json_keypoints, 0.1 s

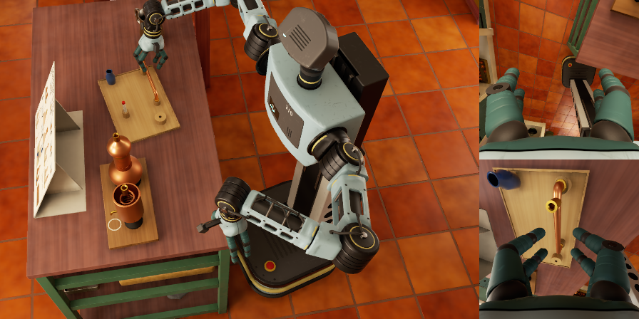R 350 -551 897, 20 9 -98, -98 -2 -20, 39, tips 19 -28 131, 19 28 131, -19 27 131, -19 -27 131. L 405 259 1090, 0 0 -100, 0 -100 0, 112, tips 19 66 131, 19 -66 131, -19 -66 131, -19 66 131. Base. Camera 690 796 2445, -26 -46 -85, -90 43 4
{"right": {"points": [325.5, -561.6, 1014.5, 378.4, -550.6, 903.4, 320.7, -551.6, 891.4], "thumb": [18.9, -27.6, 130.7], "index": [18.6, 27.6, 131.0], "middle": [-18.6, 27.1, 131.2], "ring": [-18.6, -27.1, 131.3]}, "left": {"points": [405.5, 259.4, 1209.8, 405.3, 193.6, 1089.8, 405.2, 325.3, 1089.8], "thumb": [18.6, 66.1, 131.0], "index": [18.6, -66.1, 131.0], "middle": [-18.6, -66.1, 131.0], "ring": [-18.6, 66.1, 131.0]}, "base": [0.0, 0.0, 0.000]}

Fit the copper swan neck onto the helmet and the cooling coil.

{"right": {"points": [329.1, -559.8, 1003.7, 379.0, -548.9, 891.9, 327.4, -549.8, 881.2], "thumb": [18.9, -23.6, 130.7], "index": [18.6, 22.6, 131.0], "middle": [-18.6, 22.1, 131.2], "ring": [-18.6, -22.1, 131.3]}, "left": {"points": [405.6, 259.4, 1209.8, 405.3, 193.5, 1089.8, 405.3, 325.2, 1089.7]}, "base": [-0.1, -0.2, 0.000]}
